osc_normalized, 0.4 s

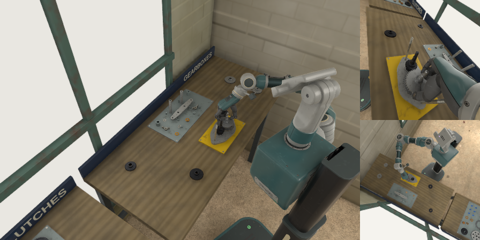R 453 -120 67, -22 10 -97, 41 91 0, 20, tips 17 22 107, 17 71 108, 7 44 73, -10 41 64, -22 39 57. Base. Camera -183 626 1091, 55 -40 -73, -59 -81 0

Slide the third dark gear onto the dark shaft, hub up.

[-0.003, 0.003, 0.491, 0.000, 0.000, 0.000, 0.58, 0.000, 0.000, 0.000, 0.000, 0.000, 0.000, 0.000, 0.000, 0.000, 0.000, 0.000, 0.000, 0.001, -0.001, 0.007, 0.000, 0.000, 0.000]
